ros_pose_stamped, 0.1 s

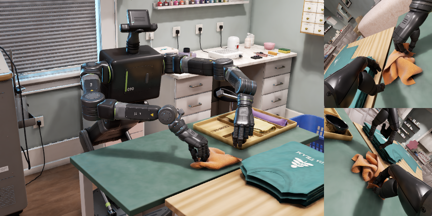R 675 -41 18, 11 8 -99, 79 60 13, 3, tips 15 35 125, 23 52 125, 6 54 125, -10 40 66, -22 39 60. L 724 107 82, 3 -3 -100, -72 69 -4, 36, tips 15 -21 124, 24 -72 126, 6 -72 125, -10 -40 66, -21 -39 59. Base. Camera 1764 -915 738, -79 51 -34, 54 84 1
right_pose: {position: {x: 0.6748, y: -0.0415, z: 0.0181}, orientation: {x: 0.440, y: 0.895, z: 0.061, w: 0.030}}
right_gripper: {position: 0.0031}
right_thumb: {thumb_x: 0.0149, thumb_y: 0.0350, thumb_z: 0.1253}
right_index: {index_x: 0.0235, index_y: 0.0522, index_z: 0.1254}
right_middle: {middle_x: 0.0062, middle_y: 0.0538, middle_z: 0.1247}
right_ring: {ring_x: -0.0096, ring_y: 0.0401, ring_z: 0.0656}
right_little: {little_x: -0.0215, little_y: 0.0395, little_z: 0.0595}
left_pose: {position: {x: 0.7239, y: 0.1072, z: 0.0822}, orientation: {x: -0.390, y: 0.921, z: -0.019, w: 0.009}}
left_gripper: {position: 0.0361}
left_thumb: {thumb_x: 0.0147, thumb_y: -0.0212, thumb_z: 0.1245}
left_index: {index_x: 0.0242, index_y: -0.0723, index_z: 0.1259}
left_middle: {middle_x: 0.0058, middle_y: -0.0721, middle_z: 0.1253}
left_ring: {ring_x: -0.0101, ring_y: -0.0400, ring_z: 0.0661}
left_little: {little_x: -0.0212, little_y: -0.0390, little_z: 0.0592}
base: {forward: 0.0000, left: 0.0000, turn_left: 0.000}

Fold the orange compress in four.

right_pose: {position: {x: 0.6742, y: -0.0412, z: 0.0106}, orientation: {x: 0.440, y: 0.896, z: 0.055, w: 0.027}}
right_gripper: {position: 0.0000}
right_thumb: {thumb_x: 0.0150, thumb_y: 0.0385, thumb_z: 0.1245}
right_index: {index_x: 0.0235, index_y: 0.0473, index_z: 0.1250}
right_middle: {middle_x: 0.0063, middle_y: 0.0505, middle_z: 0.1256}
right_ring: {ring_x: -0.0096, ring_y: 0.0402, ring_z: 0.0657}
right_little: {little_x: -0.0214, little_y: 0.0395, little_z: 0.0596}
left_pose: {position: {x: 0.7241, y: 0.1072, z: 0.0820}, orientation: {x: -0.390, y: 0.921, z: -0.018, w: 0.009}}
left_gripper: {position: 0.0363}
left_thumb: {thumb_x: 0.0147, thumb_y: -0.0212, thumb_z: 0.1246}
left_index: {index_x: 0.0247, index_y: -0.0726, index_z: 0.1256}
left_middle: {middle_x: 0.0058, middle_y: -0.0720, middle_z: 0.1249}
left_ring: {ring_x: -0.0102, ring_y: -0.0399, ring_z: 0.0661}
left_little: {little_x: -0.0209, little_y: -0.0390, little_z: 0.0592}
base: {forward: -0.0001, left: -0.0001, turn_left: -0.001}
